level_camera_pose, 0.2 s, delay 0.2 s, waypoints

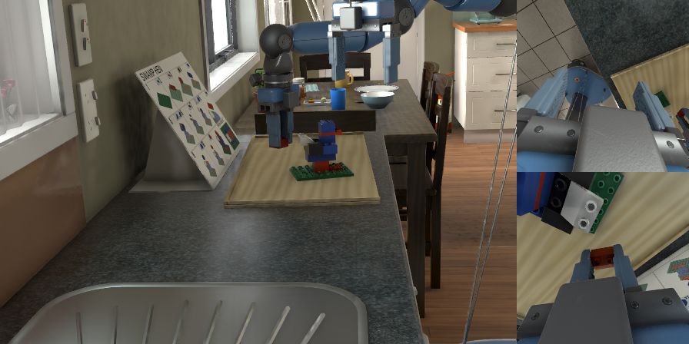R 31 358 1619, -1 100 0, -68 -1 -73, 30. L 170 166 1228, 0 100 0, -75 0 66, 94. Base. Camera 1342, -1 26 97, 100 6 0
R508590655499600500432499427030 L542542557500600500425500566094 B500500500

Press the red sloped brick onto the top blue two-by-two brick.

R511580653500600500401500489000 L542542557500600500426500567094 B499501500
